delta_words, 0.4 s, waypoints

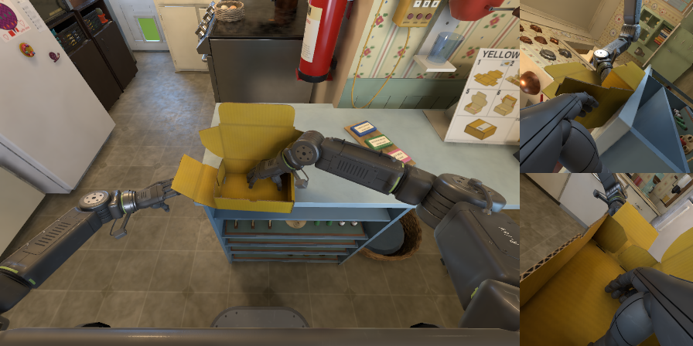R 17 531 350, -2 100 1, -99 -2 14, 76, tips 12 -5 104, 18 84 105, 4 83 105, -10 83 103, -23 83 88. L -243 554 314, 61 73 31, -72 67 -17, 81, tips 13 24 94, 17 -105 93, 3 -107 92, -11 -107 91, -24 -100 76. Base. Head 0 52. Camera 1345, 0 80 60, 100 0 0

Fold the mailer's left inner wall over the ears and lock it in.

R down 11 away 1 tipnear 1 tipright 1 close 3t503505502i500500500m496504501r500500500l500500500 L right 42 up 67 away 7 tipnear 8 cw 8 tipleft 12 close 8t502468512i500516508m500510504r500506505l500502502 B500500500
